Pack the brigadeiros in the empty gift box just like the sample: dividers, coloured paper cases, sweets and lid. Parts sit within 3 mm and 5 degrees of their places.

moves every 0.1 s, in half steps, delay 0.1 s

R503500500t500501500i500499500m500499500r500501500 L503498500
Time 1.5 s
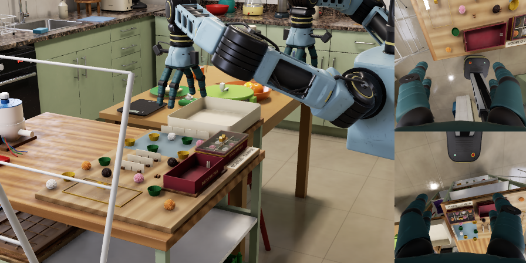C519 R574593647500600500439500421112t519434631i519566631m481566631r481434631e631551695 L492597601500600500561500579112t519566631i519434631m481434631r481566631e524555532

Rt500512500i500488500m500488500r500512500 L509498495
L520498488
Rt500511500i500489500m500489500r500511500 L543498473
Rt500510499i500490499m500490499r500510499 L567498457
Rt500511500i500490500m500490500r500510500 L590498442
Rt500511500i500489500m500489500r500511500 L604498431
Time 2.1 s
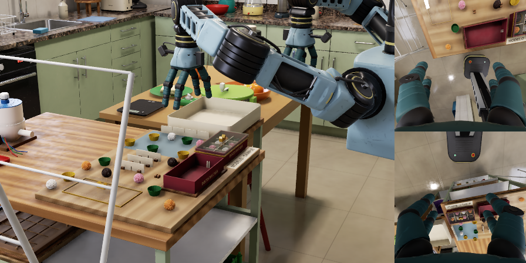C519 R574593647500600500439500421088t519448631i519552632m481552632r481448632e631552695 L496597597500600500561500579112t519566631i519434631m481434631r481566631e525556527

Rt500512500i500489500m500489500r500511500 L614498425
Rt500512500i500489500m500489500r500511500 L617498425e529538421
Rt500512500i500489500m500489500r500511500 L614500425e532540427
Rt500512500i500489500m500489500r500511500 L611500428
Rt500512500i500488500m500488500r500512500 L595500439
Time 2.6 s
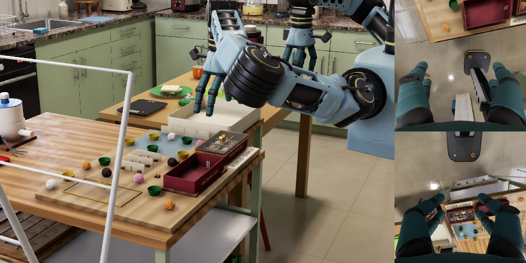C519 R574593646500600500439500421054t519466631i519537631m481537631r481463631e631552695 L517597583499600501561500579112t519566631i519434631m481434631r481566631e530563510

Rt500512500i500488500m500488500r500512500 L572498453
Ri500487500m500487500r500513500 L547498471
Rt500506500i500489500m500489500r500511500 L526498485
Rt500504500i500494500m500494500r500506500
Rt500505499i500493498m500493498r500507498
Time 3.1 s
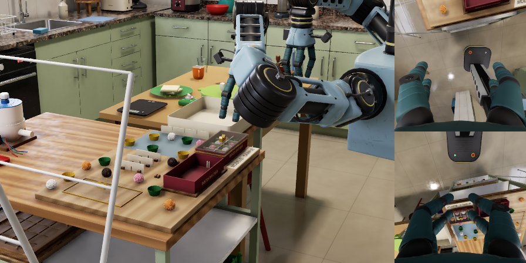C519 R574593646500600500439500421023t519482631i519520632m481520632r481480632e631552695 L530597574500600500561500579112t519566631i519434631m481434631r481566631e533570503

Rt500513495i500482492m500482492r500518492
Rt500500499i500499500m500499500r500501500
Rt500497501
hold
R504498501 L504500501
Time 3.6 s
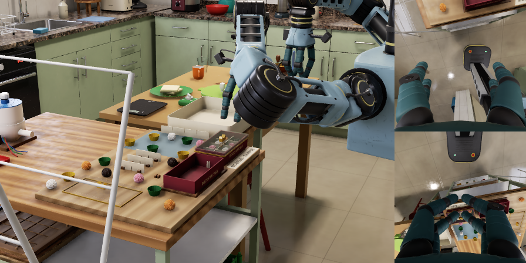C519 R574593646500600500439500421009t519487630i519512630m481512630r481488630e631552695 L531597574500600500561500579112t519566631i519434631m481434631r481566631e533570503

R507498501 L507498501
hold
hold
hold
hold
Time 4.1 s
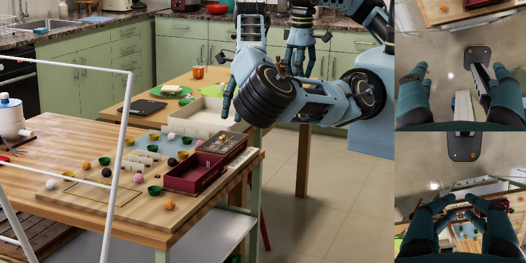C519 R574593647500600500439500421015t519484631i519516631m481516631r481484631e631552696 L531597574500600500561500579112t519566631i519434631m481434631r481566631e533570503

B501500501
B504501508
B510502521
B517504536
B524506549
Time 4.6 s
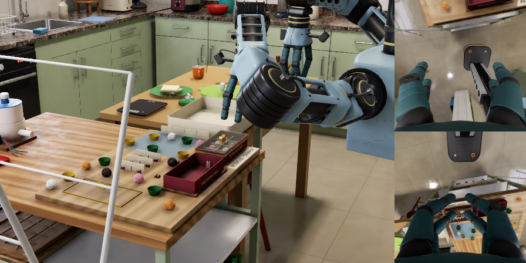C519 R570593645500600500442500419015t519484631i519516631m481516631r481484631e626552696 L530597571500600500558500581112t519566631i519434631m481434631r481566631e534570501

B529508559
B533510567
B535510573
B536510575
B535510574
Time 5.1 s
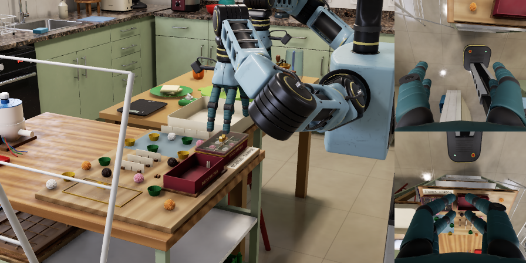C519 R540593634500600500463500407015t519484631i519516631m481516631r481484631e586552697 L518597553500600500537500593112t519566631i519434631m481434631r481566631e539570486

B533510569
B530509563
B526507553
B521505542
B514503528
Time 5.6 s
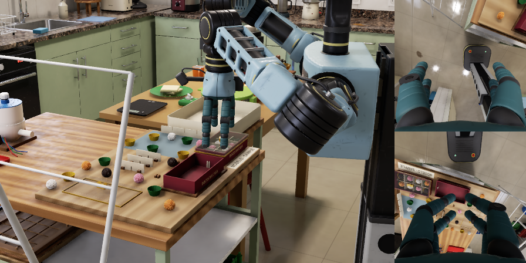C519 R514593616501600500485500401015t519484631i519516631m481516631r481484631e543552688 L513597532500600500514500599112t519566631i519434631m481434631r481566631e549570472

B507502514
hold
hold
hold
hold
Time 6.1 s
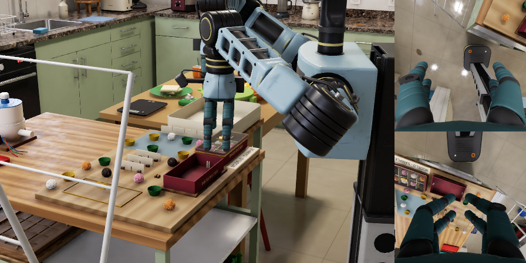C519 R512593613500600500489500401015t519484631i519516631m481516631r481484631e534552684 L513597528500600500511500599112t519566631i519434631m481434631r481566631e552570469

hold
hold
hold
hold
hold
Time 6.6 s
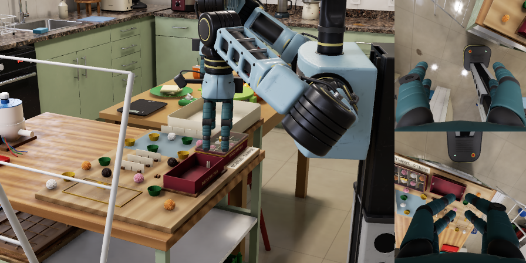C519 R511593612500600500489500401015t519484631i519516631m481516631r481484631e534552684 L513597528500600500511500599112t519566631i519434631m481434631r481566631e552570469

R497500503
R491504505497502503500
R481508507496506507500
R470512509494510511500e495520512
R457518514493514515500e493528515
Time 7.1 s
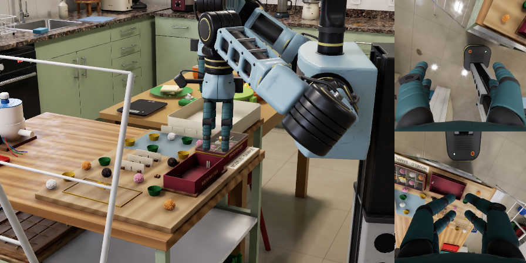C519 R509594613498600499488499401015t519484631i519516631m481516631r481484631e534552685 L512597528500600500511500599112t519566631i519434631m481434631r481566631e552570469

R443522518492516516500e493536521
R430528525491520521500e495542525
R419532532490524525500e497548529
R409536541489528529500e500554534
R400542552488532534500e503560537
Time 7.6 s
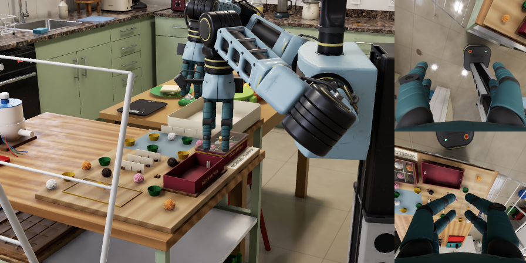C519 R496599617486599494476491403015t519484631i519516631m481516631r481484631e533559689 L513597528500600500511500599112t519566631i519434631m481434631r481566631e552570469

R391548566489534538500e508566540
R385552579490538541500e512572541
R382556595493540543500e518578544
R384562612497542547500e525578544
R390566630503544549500e534580547
